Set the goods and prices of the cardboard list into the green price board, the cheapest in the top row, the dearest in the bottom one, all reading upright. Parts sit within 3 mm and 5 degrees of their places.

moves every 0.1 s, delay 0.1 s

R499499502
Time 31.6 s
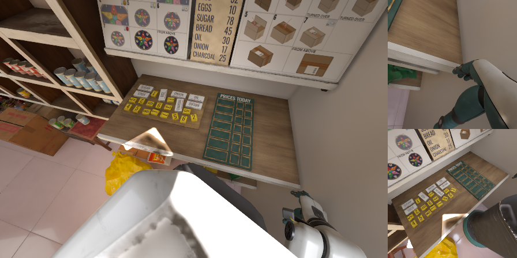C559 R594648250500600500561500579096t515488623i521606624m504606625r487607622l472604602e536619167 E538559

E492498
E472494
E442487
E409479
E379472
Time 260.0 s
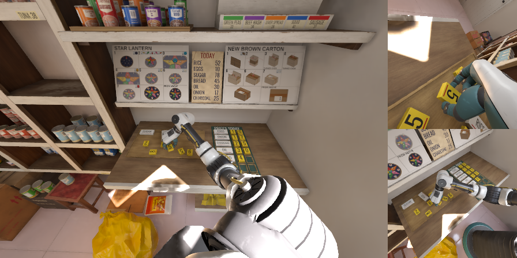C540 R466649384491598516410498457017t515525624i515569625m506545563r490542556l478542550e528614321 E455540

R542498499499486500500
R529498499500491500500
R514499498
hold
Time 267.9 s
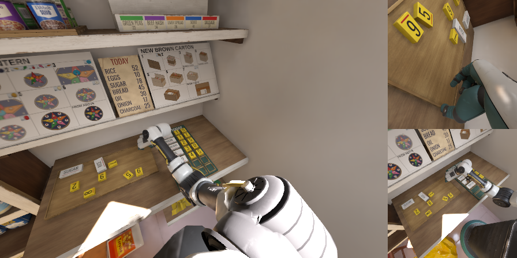C540 R427650384484588544405498470023t515521624i515573625m507543574r490540566l479539560e500620307 E455540

B508495577
B508495575
B507496569
B506496559
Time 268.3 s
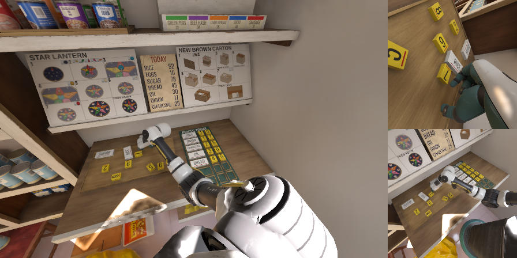C540 R427650384484588544405498470023t515521624i515573625m507543574r490540566l479539560e500620307 E455540

B505497548
B503498534
B502499519
hold
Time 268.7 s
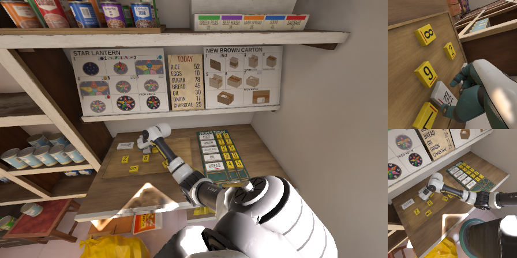C540 R428650383484588544405498470023t515521624i515573625m507543574r490540566l479539560e500620306 E455540

hold
hold
hold
hold
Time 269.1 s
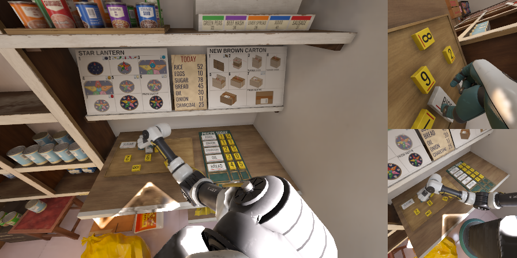C540 R428650384484588544405498470023t515521624i515573625m507543574r490540566l479539560e500620307 E455540

R497500510t500494500i500506500
R494502521t500493500i500507500
R493505528500501500500
R494507524
